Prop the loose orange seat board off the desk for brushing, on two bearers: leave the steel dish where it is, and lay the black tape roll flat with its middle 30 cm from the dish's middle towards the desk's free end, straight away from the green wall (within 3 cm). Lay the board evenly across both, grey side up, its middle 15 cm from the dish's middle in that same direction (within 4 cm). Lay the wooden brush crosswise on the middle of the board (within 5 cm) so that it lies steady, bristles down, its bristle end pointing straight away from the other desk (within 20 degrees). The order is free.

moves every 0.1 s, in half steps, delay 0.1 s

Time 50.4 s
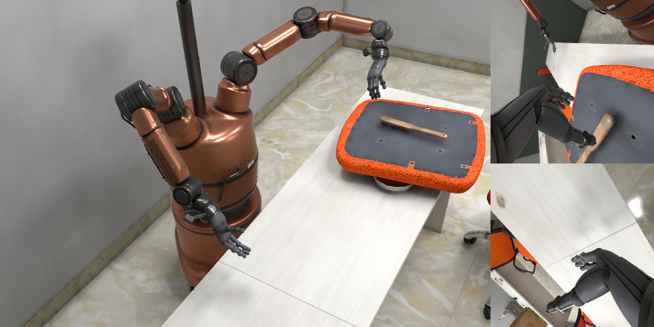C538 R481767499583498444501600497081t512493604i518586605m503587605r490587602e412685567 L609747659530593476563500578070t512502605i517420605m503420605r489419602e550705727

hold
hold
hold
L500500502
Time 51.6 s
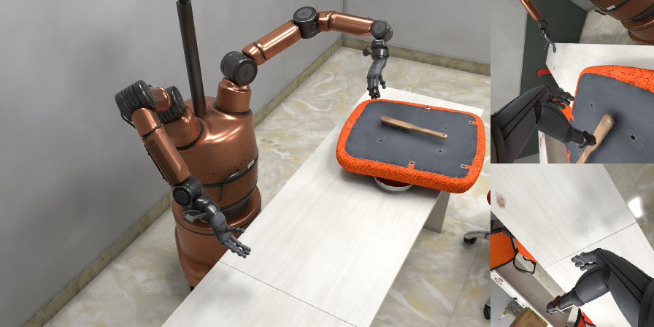C538 R481767499583498444501600497081t512493604i518586605m503587605r490587602e412685567 L610747660529593476563500578070t512502605i517420605m503420605r489419602e550705727

done
